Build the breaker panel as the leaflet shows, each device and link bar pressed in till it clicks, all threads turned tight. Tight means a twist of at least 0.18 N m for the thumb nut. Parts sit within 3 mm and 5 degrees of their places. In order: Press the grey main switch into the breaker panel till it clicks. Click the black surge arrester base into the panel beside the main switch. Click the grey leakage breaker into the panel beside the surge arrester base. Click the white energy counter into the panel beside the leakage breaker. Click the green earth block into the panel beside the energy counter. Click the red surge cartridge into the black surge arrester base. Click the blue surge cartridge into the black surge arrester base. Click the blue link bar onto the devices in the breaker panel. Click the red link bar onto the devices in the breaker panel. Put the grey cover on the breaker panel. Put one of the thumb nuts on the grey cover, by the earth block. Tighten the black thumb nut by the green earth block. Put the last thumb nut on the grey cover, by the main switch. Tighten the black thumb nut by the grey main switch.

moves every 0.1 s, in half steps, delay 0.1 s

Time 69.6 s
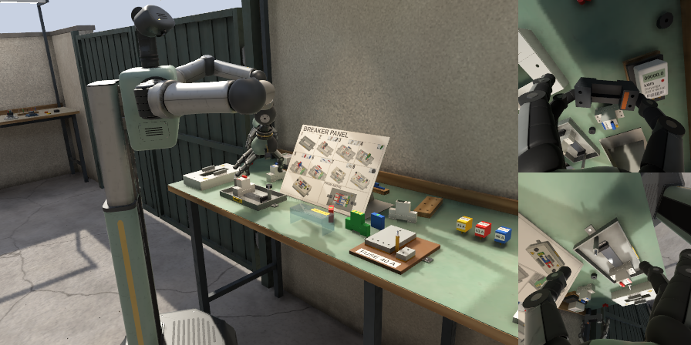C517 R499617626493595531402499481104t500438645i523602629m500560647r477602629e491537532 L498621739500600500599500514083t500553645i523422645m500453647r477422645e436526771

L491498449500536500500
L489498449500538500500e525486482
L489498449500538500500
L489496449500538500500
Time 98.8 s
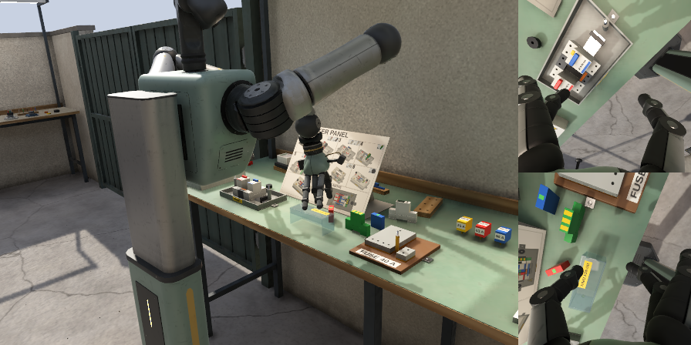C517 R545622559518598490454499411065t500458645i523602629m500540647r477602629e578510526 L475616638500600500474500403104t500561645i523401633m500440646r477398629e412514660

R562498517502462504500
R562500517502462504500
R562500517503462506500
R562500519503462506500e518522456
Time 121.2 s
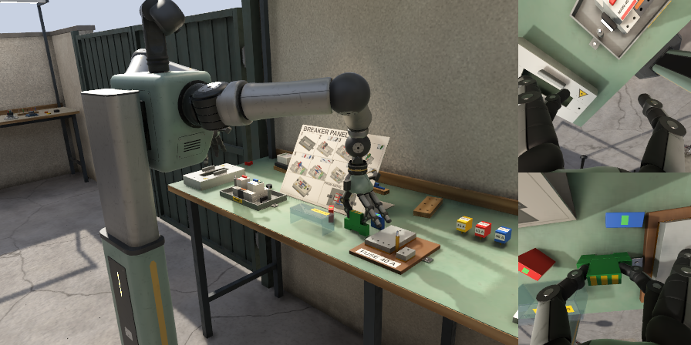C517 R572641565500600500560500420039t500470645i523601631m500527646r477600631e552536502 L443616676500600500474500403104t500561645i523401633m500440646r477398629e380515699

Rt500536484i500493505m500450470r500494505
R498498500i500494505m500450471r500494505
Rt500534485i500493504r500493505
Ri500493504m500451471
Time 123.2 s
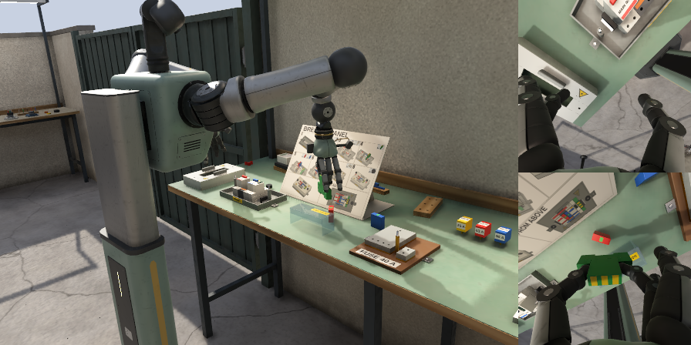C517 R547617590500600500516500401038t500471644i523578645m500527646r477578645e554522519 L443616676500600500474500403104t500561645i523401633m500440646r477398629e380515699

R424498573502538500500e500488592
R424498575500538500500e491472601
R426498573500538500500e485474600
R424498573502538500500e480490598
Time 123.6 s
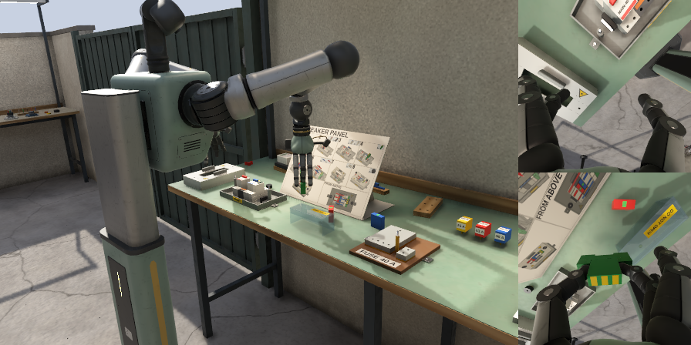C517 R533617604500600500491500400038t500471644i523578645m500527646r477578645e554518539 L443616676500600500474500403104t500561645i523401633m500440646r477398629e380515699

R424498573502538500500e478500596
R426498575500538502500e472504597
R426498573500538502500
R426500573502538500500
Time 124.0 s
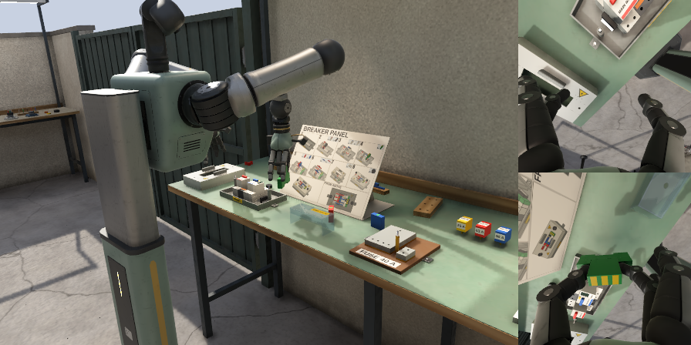C517 R516617621500600499463499407038t500471644i523578645m500527646r477578645e548517561 L443616676500600500474500403104t500561645i523401633m500440646r477398629e380515699

R424504573502538500500e456510590
R430514568502536500500e447498585
R448540549502536500500e456516570
R470562527500534500500e476542548
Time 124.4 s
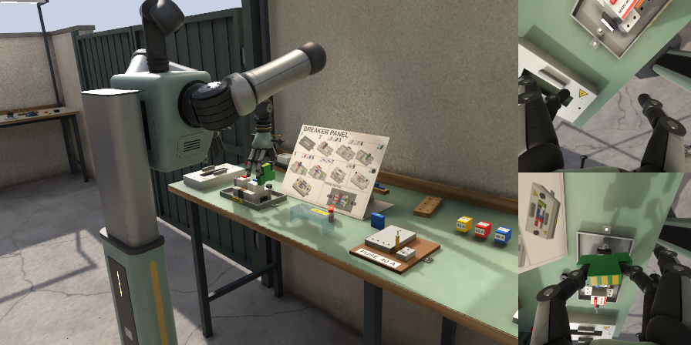C517 R498620638500600500436500423038t500471644i523578645m500527646r477578645e538518581 L443616676500600500474500403104t500561645i523401633m500440646r477398629e380515699

R487562509500526500500
R500542500502514500500
R502520496502506500500
hold
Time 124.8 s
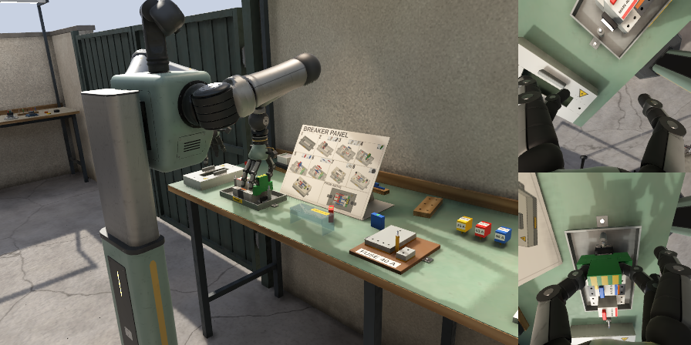C517 R496632641500600500424500435038t500471644i523578645m500527646r477578645e535526588 L443616676500600500474500403104t500561645i523401633m500440646r477398629e380515699

hold
hold
hold
hold
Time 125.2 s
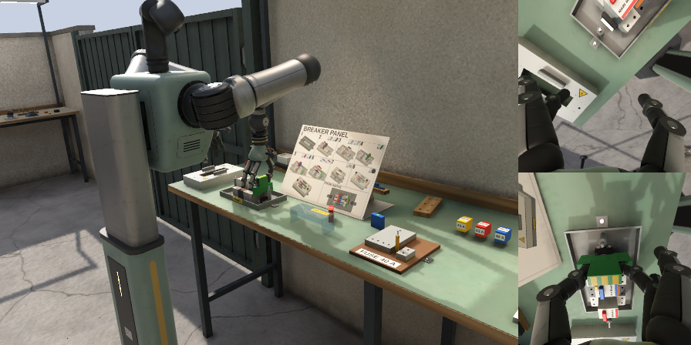C517 R496632641500600500424500435038t500471644i523578645m500527646r477578645e535527588 L443616676500600500474500403104t500561645i523401633m500440646r477398629e380515699

hold
hold
R500498496
R501498494
R501498494
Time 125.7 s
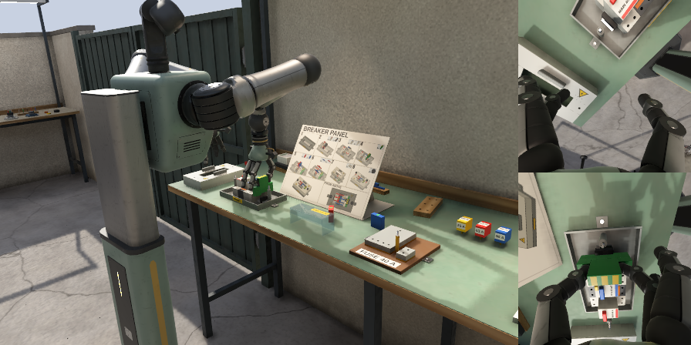C517 R496632641500600500424500435038t500471644i523578645m500527646r477578645e535527588 L443616676500600500474500403104t500561645i523401633m500440646r477398629e380515699

hold
hold
R494514503
R489528509
R492532505
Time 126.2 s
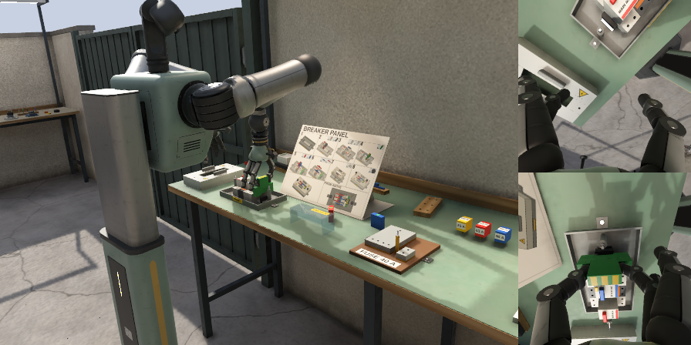C517 R496632641500600500424500435038t500471644i523578645m500527646r477578645e535527588 L443616676500600500474500403104t500561645i523401633m500440646r477398629e380515699

R498526500502500502500
R500534496t500534485
R502540496m500449471
R502546498
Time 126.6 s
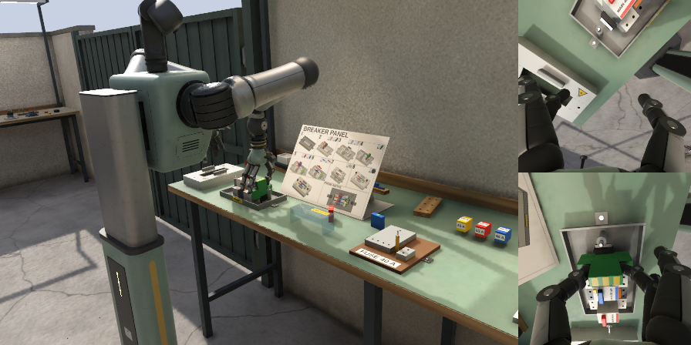C517 R495635642501600502424502435038t500472643i523578645m500528646r477578645e534530589 L443616675500600500474500403104t500561645i523401633m500440646r477398629e380515699

R502552498496500504500
R501558494
R502500502500500502500 L504500502
R502500502500500502500
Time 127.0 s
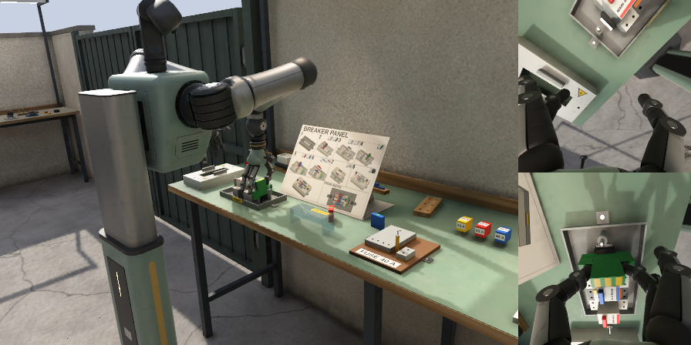C517 R495636642502600502424503435038t500475642i523578645m500530645r477578645e534530590 L443616676500600500474500403104t500561645i523401633m500440646r477398629e380515699

hold
hold
hold
R497484492502500502500
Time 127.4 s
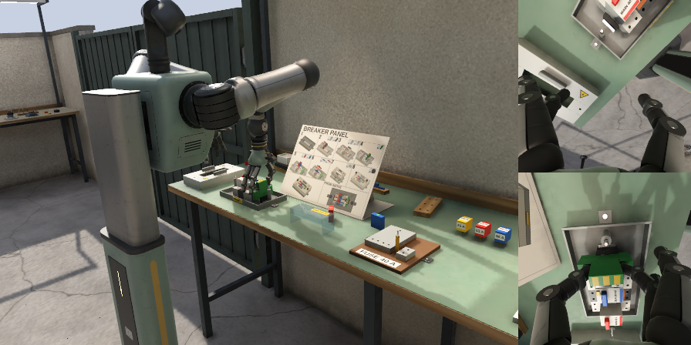C517 R495636643502600501424502435038t500473643i523578645m500528646r477578645e534530590 L444617677500600500474500403104t500561645i523401633m500440646r477398629e380515699

R499480494500500504500
R501484494499498508500
R501490494499498510500
R501494494
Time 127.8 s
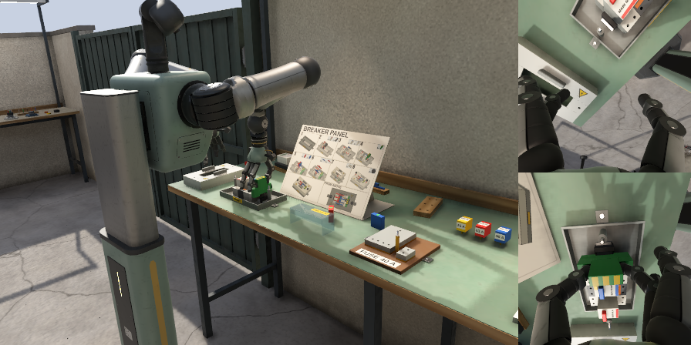C517 R495633642498600502424500434038t500473643i523578645m500528646r477578645e536529588 L443616676500600500474500403104t500561645i523401633m500440646r477398629e380515699

hold
hold
hold
hold
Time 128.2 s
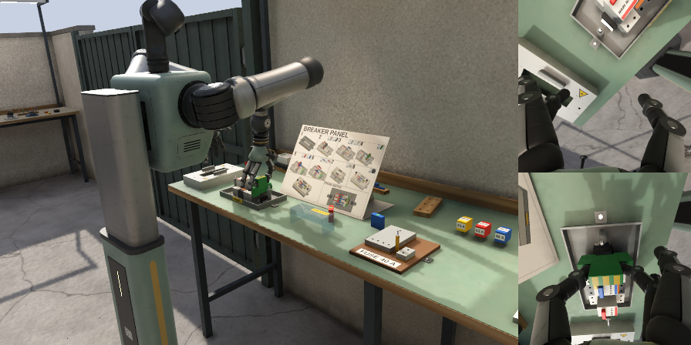C517 R495633642496600501425498434038t500473643i523578645m500528646r477578645e537529586 L443616676500600500474500403104t500561645i523401633m500440646r477398629e380515699

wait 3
R500500496
hold
R500500496
hold
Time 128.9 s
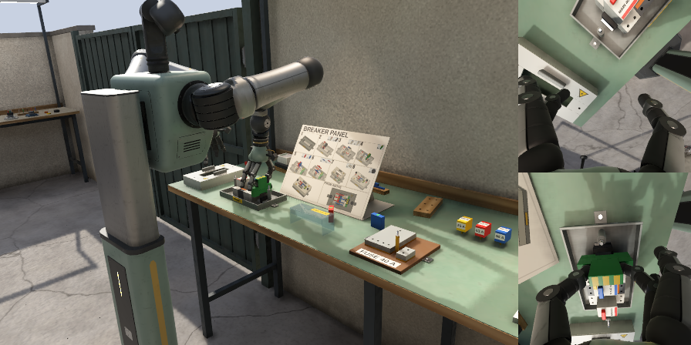C517 R495633642496600501425498434038t500473643i523578645m500528646r477578645e537529586 L443616676500600500474500403104t500561645i523401633m500440646r477398629e380515699

hold
R500502500500502498500
R498504504498502498500
R498508504
R500512500
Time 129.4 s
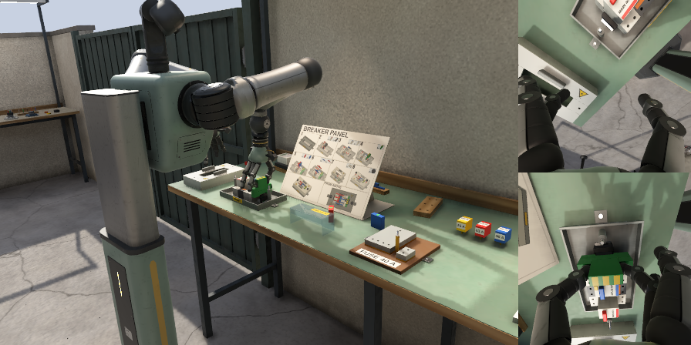C517 R495634643497600500424498435038t500473643i523578645m500528646r477578645e536529588 L443616676500600500474500403104t500561645i523401633m500440646r477398629e380515699

R500514498
R500514498
R500508498
hold
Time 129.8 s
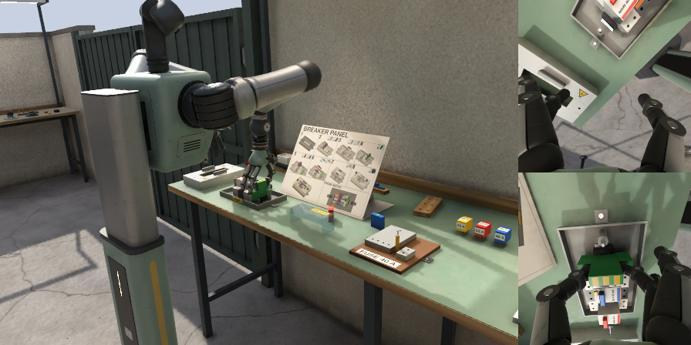C517 R495637643497600500424497435038t500473643i523578645m500528646r477578645e535532589 L443616676500600500474500403104t500561645i523401633m500440646r477398629e380515699

hold
hold
hold
Rt500534485m500450472
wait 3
R500506498
R500514496
R500518496
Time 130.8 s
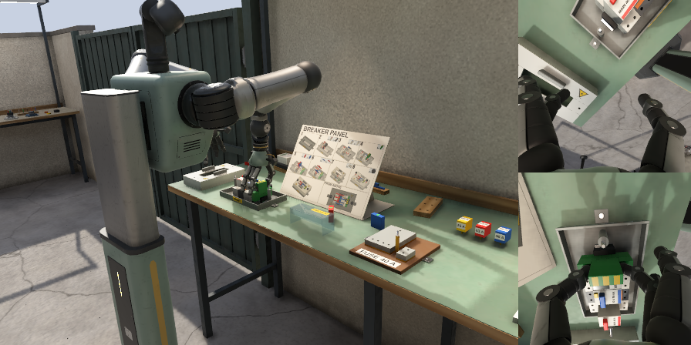C517 R495638643497600500424498435038t500473643i523578645m500528646r477578645e535532589 L443616676500600500474500403104t500561645i523401633m500440646r477398629e380515699

R500514498
R500512498
R500520496
R500524496t500533486m500449471
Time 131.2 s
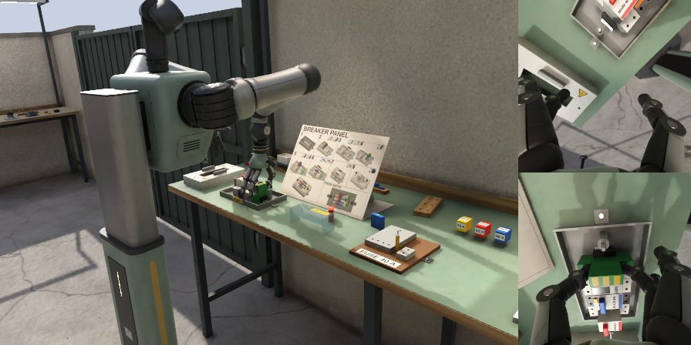C517 R495640643497600501424498435038t500473643i523578645m500528646r477578645e535534589 L443616676500600500474500403104t500561645i523401633m500440646r477398629e380515699

R498528498500500500500
R498530498
hold
hold
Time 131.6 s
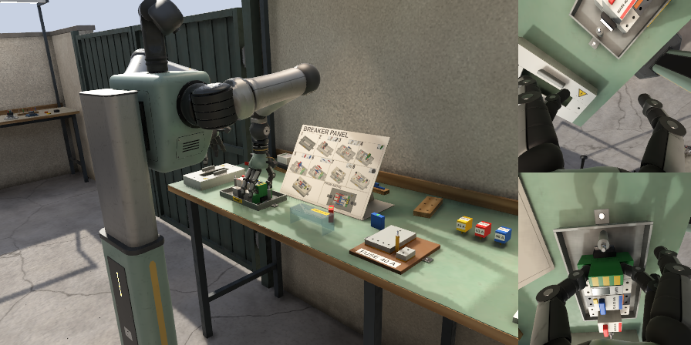C517 R495640643498600501424499435038t500473643i523578645m500528645r477578645e535534589 L443616676500600500474500403104t500561645i523401633m500440646r477398629e380515699

R500520498
R500510498
R500500498
R500492498e498488500
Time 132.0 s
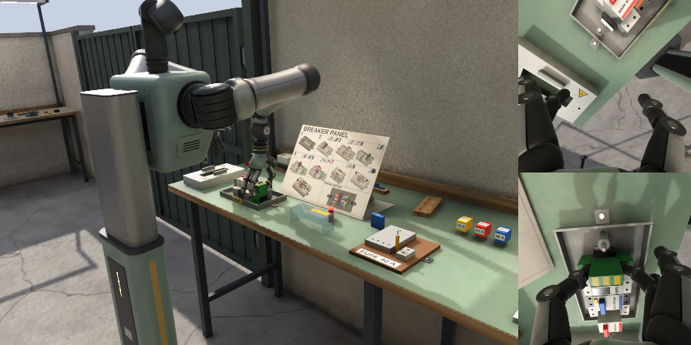C517 R495640643497600500424498435038t500473643i523578645m500528646r477578645e535534589 L443617676500600500474500403104t500561645i523401633m500440646r477398629e380515699

Re496488502
R500492498
hold
hold
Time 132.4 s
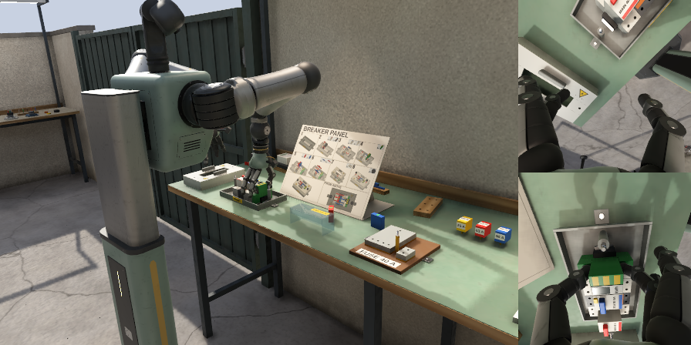C517 R495640643497600500424498435038t500473643i523578645m500528646r477578645e535533589 L443616676500600500474500403104t500561645i523401633m500440646r477398629e380515699

hold
R500496498t500518495m500470490
R498498498500502500500t500499500m500499500
Rm500500501
R500498498500500500500m500500499
R500498498t500500499m500500499
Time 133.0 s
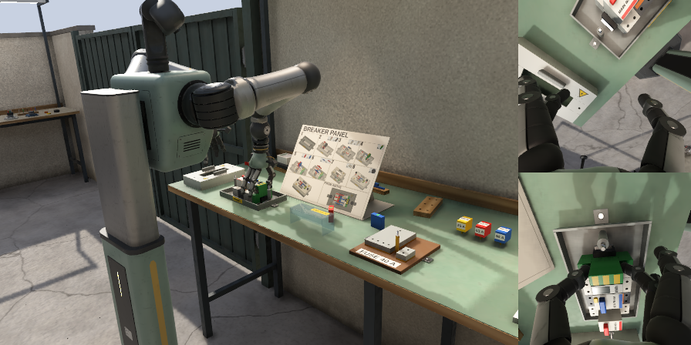C517 R495640643497600500424498435043t500471644i523578645m500531647r477578645e535533589 L443616676500600500474500403104t500561645i523401633m500440646r477398629e380515699

Rm500500499
Rt500495500i500502499m500503500r500502499
Rt500491501i500512494m500507500r500512494
R500498496t500491501i500517491r500514492
R500498496t500494501i500516490m500504500r500514492
Ri500512491r500513491
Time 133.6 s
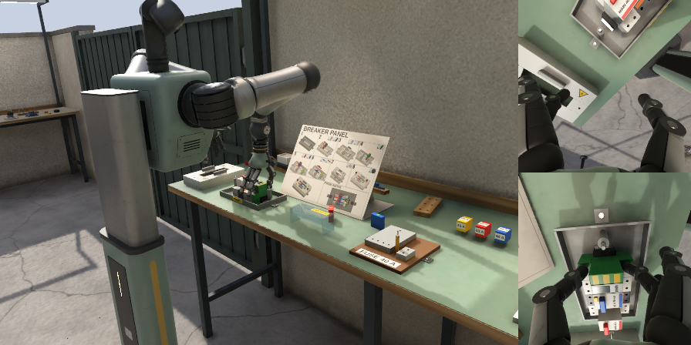C517 R495640643497600500424498435054t500465644i523587640m500536646r477586641e535532589 L443616676500600500474500403104t500561645i523401633m500440646r477398629e380515699

Ri500508493r500511492
R500484498i500509492r500508493
R500456498r500505496
R502440496500508498500
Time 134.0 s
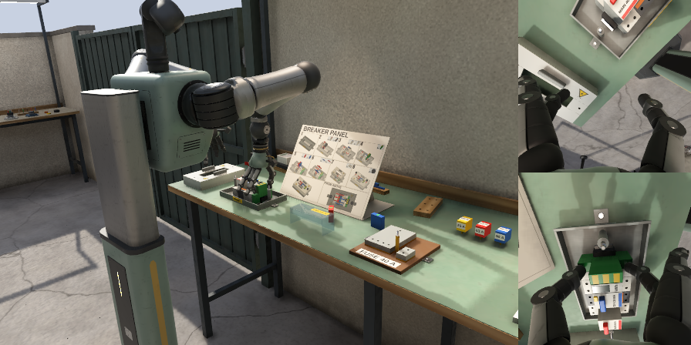C517 R495638643497600500424498435058t500462644i523597634m500537646r477600632e535532589 L443616676500600500474500403104t500561645i523401633m500440646r477398629e380515699

R503444492496522496500i500504496
R507456483492532495500i500504496
R514466477492536495500e494468497
R519472470492538495500i500504496e495464492
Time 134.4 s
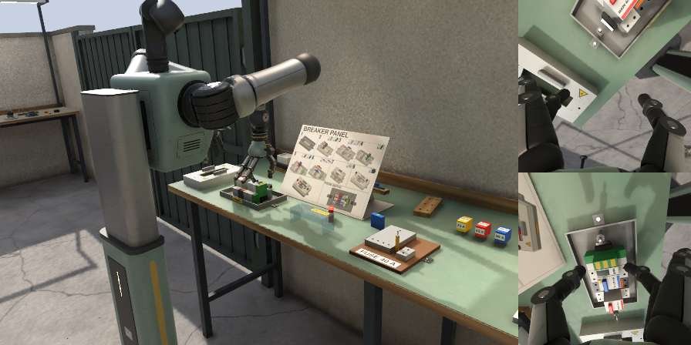C517 R495628642499600499417498444058t500462645i523599632m500537646r477603629e535526588 L443616676500600500474500403104t500561645i523401633m500440646r477398629e380515699

R523480466492538495500e503476488
R525488460490538497500e507484485 L500498496
R525492460490536499500e507482483
R525494462490536499500e509486483
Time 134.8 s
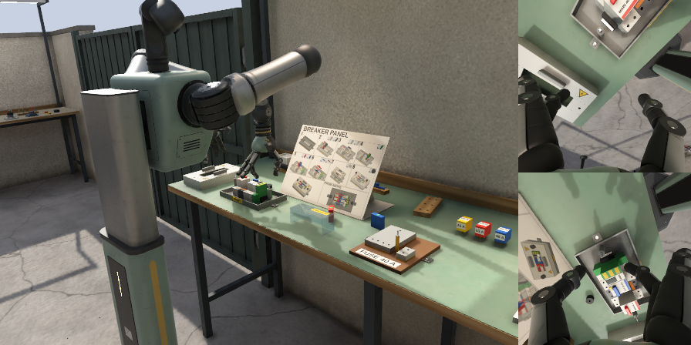C517 R500623635501600491404498473058t500462645i523599632m500537646r477603629e536519585 L443616676500600500474500403104t500561645i523401633m500440646r477398629e380515699

R525496460490538499500i500504496
R525496460490538499500
R525498460490536499500e514494477
R525498460490536501500e508484477
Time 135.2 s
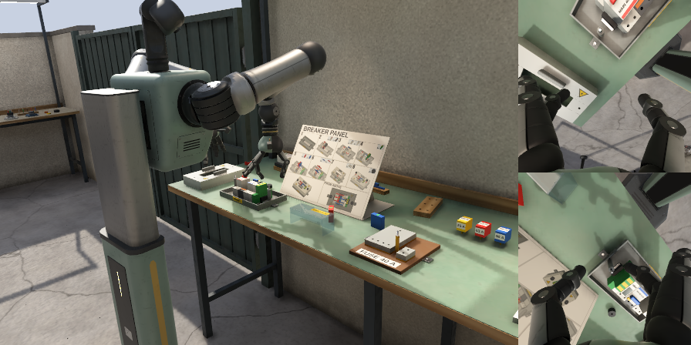C517 R506622626498599484400498501058t500462645i523599633m500537646r477603629e539518580 L443616676500600500474500403104t500561645i523401633m500440646r477398629e380515699

R525496460490536501500i500504496
R525496460490536503500
R527496460490536503500
R527498460490538503500
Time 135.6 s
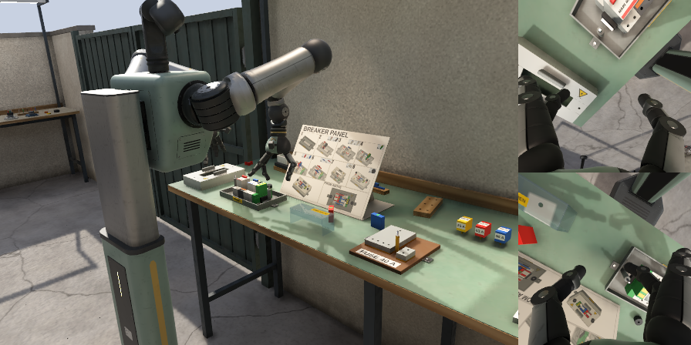C517 R511622618492597478404498528058t500462645i523598633m500537646r477603629e542517573 L443616676500600500474500403104t500561645i523401633m500440646r477398629e380515699

R524498458490536505500i500504496
R526498458490536505500
R527496460492536505500
R527496460492538505500e520508452
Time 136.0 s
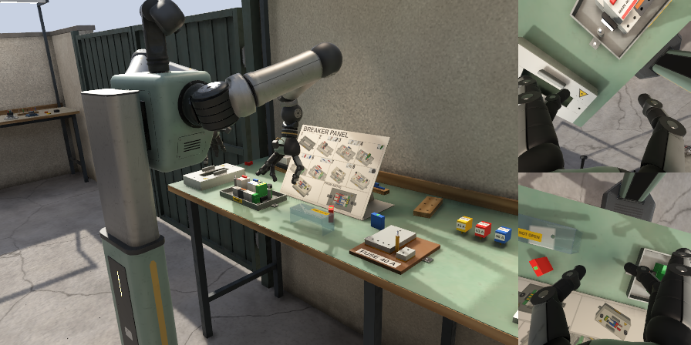C517 R517621610482595474416498554058t500462645i523598633m500537646r477603629e548519564 L443616676500600500474500403104t500561645i523401633m500440646r477398629e380515699

R524498458493538507500i500504496e518508450
R524498458493538507500
R525496460493536507500
R527496460495536508500
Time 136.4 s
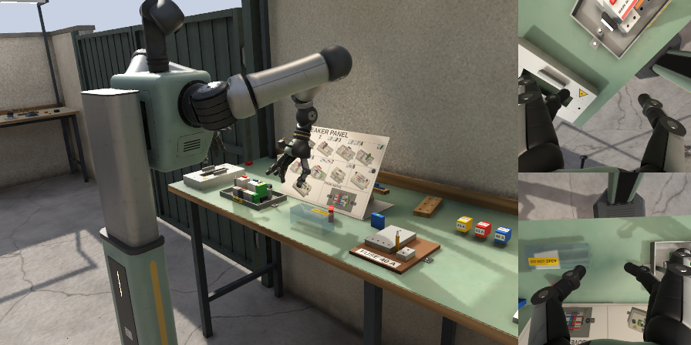C517 R522621603472593476432498573058t500462645i523598633m500537646r477603629e552522551 L443616676500600500474500403104t500561645i523401633m500440646r477398629e380515699

R526498458495536508500i500506494
R524498458495538508500
R525498460495538508500
R525496460497536508500i500504496
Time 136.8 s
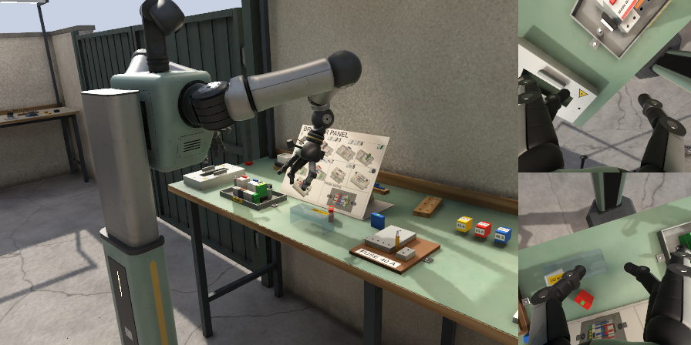C517 R528620593459589482458498591058t500462645i523599633m500537646r477603629e555525537 L443616676500600500474500403104t500561645i523401633m500440646r477398629e380515699

R524496458497536508500
R524498458497536510500
R522498458499536510500
R522498458499536510500
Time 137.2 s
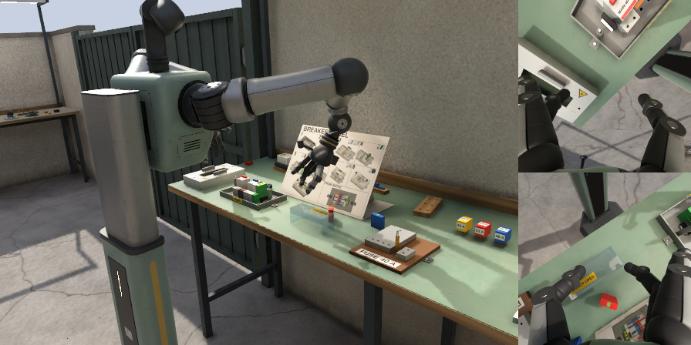C517 R533620586450586492481499598058t500462645i523599633m500537646r477603629e556529522 L443616676500600500474500403104t500561645i523401633m500440646r477398629e380515699

R523496460499536510500i500504496e488512435
R523496460499538510500
R523496460501536508500
R523498460503536508500
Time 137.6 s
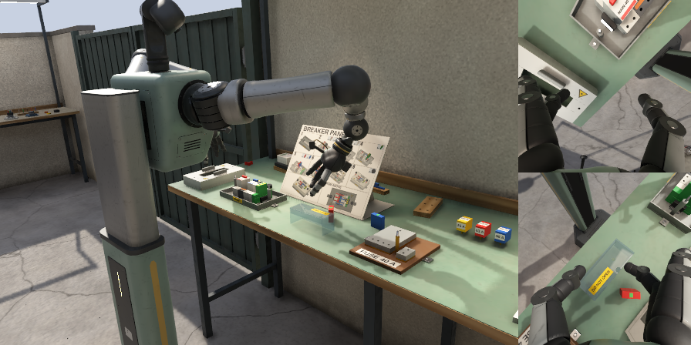C517 R539619576442581508513499599058t500462645i523598633m500537646r477603629e553533506 L443616676500600500474500403104t500561645i523401633m500440646r477398629e380515699

R522498458503538510500i500504496
R520498458503536510500
R523496460503536508500
R523496460505536508500
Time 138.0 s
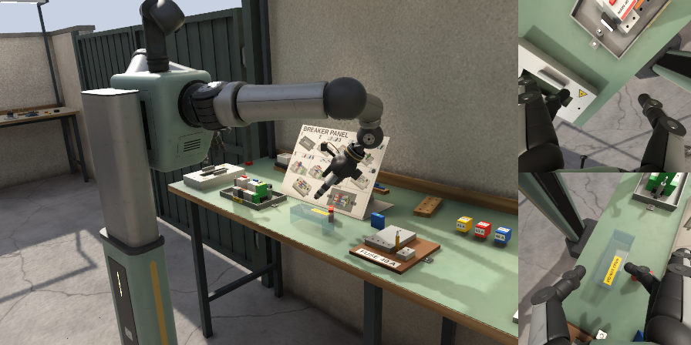C517 R544619569441577524536499593058t500462645i523598633m500537646r477603629e546538490 L443616676500600500474500403104t500561645i523401633m500440646r477398629e380515699

R521496460505536508500i500506494
R521498460505536508500
R521498460505536508500i500504496
R519498460507536507500i500504496
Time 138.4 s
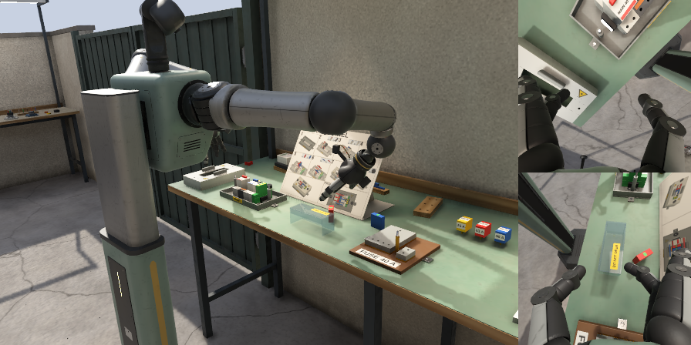C517 R551618559447572544563499577058t500462645i523599633m500537646r477603629e537543476 L443616676500600500474500403104t500561645i523401633m500440646r477398629e380515699

R519496460509536507500
R519496460507538505500i500504496
R521496460507538505500e442534457
R519496460508536505500e442534461
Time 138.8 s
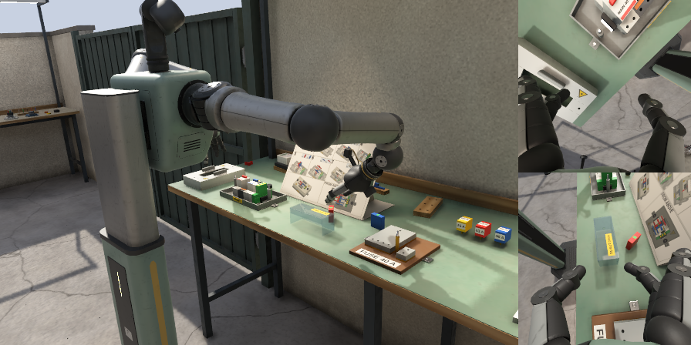C517 R556618551458566562582500557058t500462645i523598633m500537646r477603629e525548465 L444616676500600500474500403104t500561645i523401633m500440646r477398629e380515699

R521498462508536503500
R519498462508536503500i500504496
R517494464510536503500
R513496469508530501500
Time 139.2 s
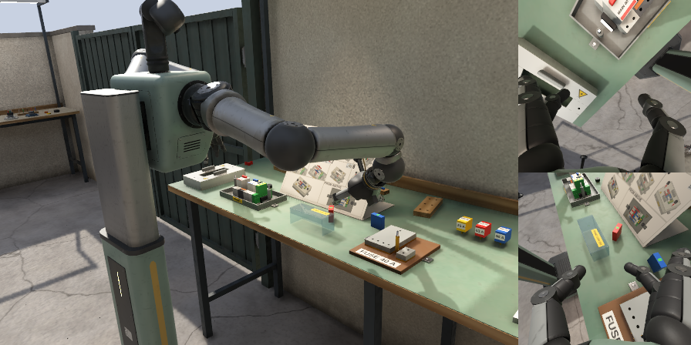C517 R561618543472562574594500535058t500462645i523598633m500537646r477603629e512555457 L443616676500600500474500403104t500561645i523401633m500440646r477398629e380515699

R508498479504520500500
R505498490502512500500i500504496
hold
R498498500
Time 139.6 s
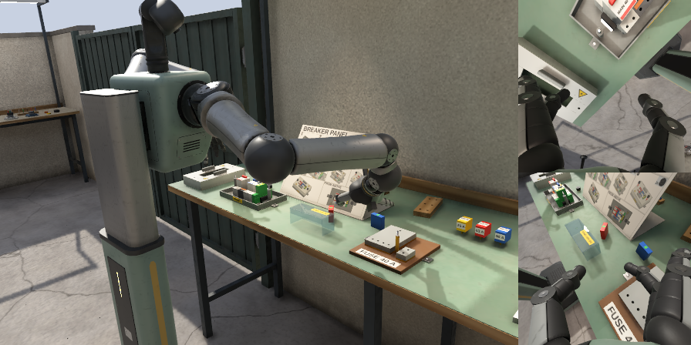C517 R564617537487557581599500516058t500462645i523598633m500537646r477603629e503559453 L443616676500600500474500403104t500561645i523401633m500440646r477398629e380515699

hold
Ri500504496
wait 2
R496498502
hold
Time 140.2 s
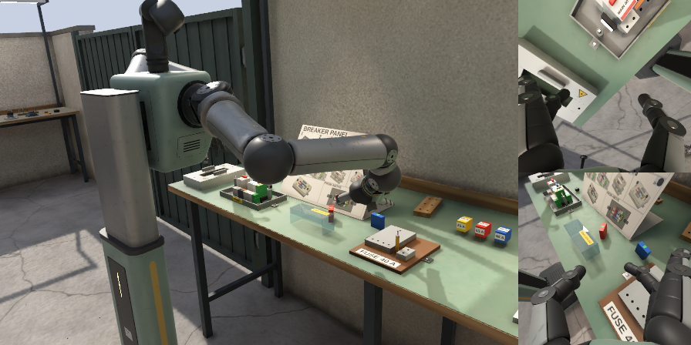C517 R564617537487557581599500515058t500462645i523597634m500537646r477603629e503560453 L443616676500600500474500403104t500561645i523401633m500440646r477398629e380515699

R496498500i500504496
hold
hold
B500499500
Ri500504497 B499491500
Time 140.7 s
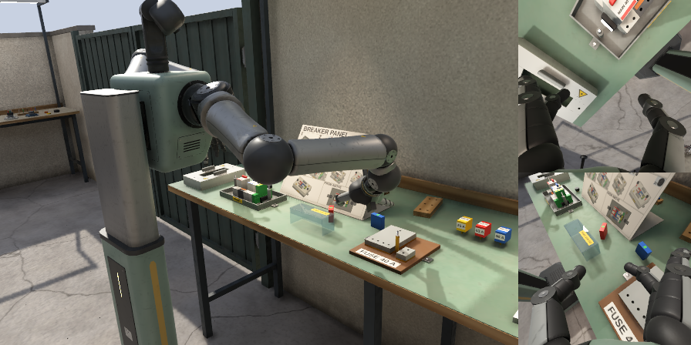C517 R564617538487557581599500515058t500462645i523597634m500537646r477603629e503560453 L443616676500600500474500403104t500561645i523401633m500440646r477398629e380515699

B498477500
B497463501
Ri500504496 B497455501
B497454501
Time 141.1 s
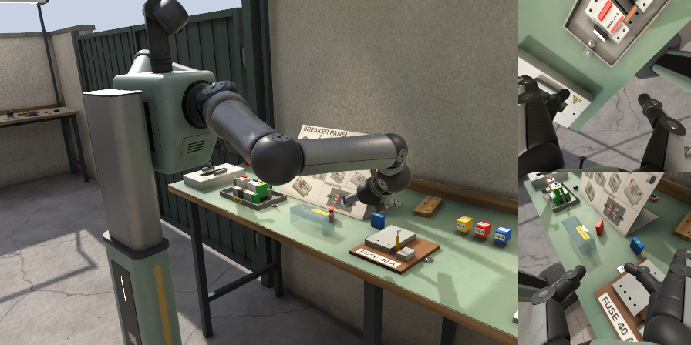C517 R570617530487558581599500516058t500462645i523599632m500537646r477603629e508560446 L449617668500600499474499403104t500561645i523401633m500440646r477398629e385515692

Ri500504497 B497461500
B498474500
hold
R487490511
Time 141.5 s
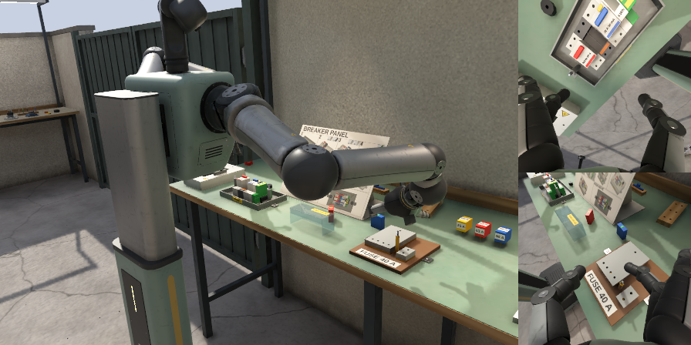C517 R582618517487557581599501516058t500462645i523602630m500537646r477603629e519560433 L461616655499600501474500403104t500561645i523401633m500440646r477398629e396515679

hold
hold
hold
hold
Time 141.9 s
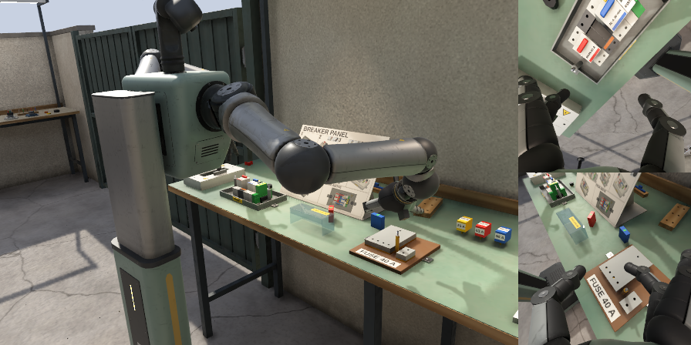C517 R579616520487558581599500516058t500462645i523603629m500537646r477603629e519560434 L458617658500600499475500403104t500561645i523401633m500440646r477398629e395515679

hold
hold
hold
hold
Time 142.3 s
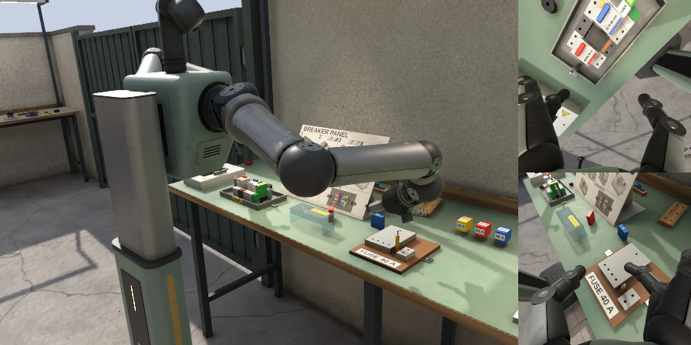C517 R580617518487557581599500516058t500462645i523603629m500537646r477603629e519560433 L460616656500600500474500403104t500561645i523401633m500440646r477398629e396515679

L521500482499498494500t500498500m500503500
L549502464497498488500t500495500m500506500
L570504450497496484500t500491500m500509500
L581506441496494482500t500489500m500511500
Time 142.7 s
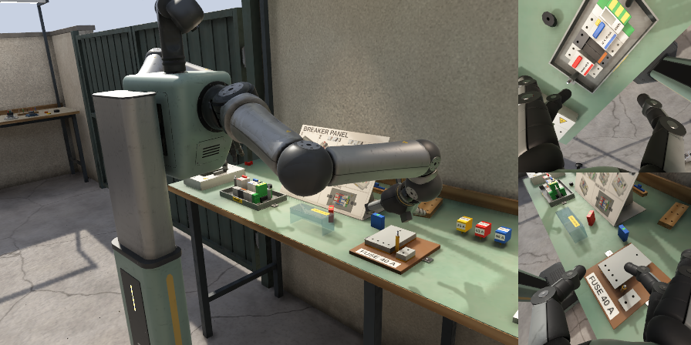C517 R580617519487557581599500516058t500462645i523603629m500537646r477603629e519560433 L467617651505600499475500403098t500559645i523401633m500443646r477398629e400515679

L583506439494496480500m500512500e568502498
L585504438494496478500t500493500m500511500e568502494
L583504439496494478500t500495500m500506500
L583506439496494478500t500494500m500504500
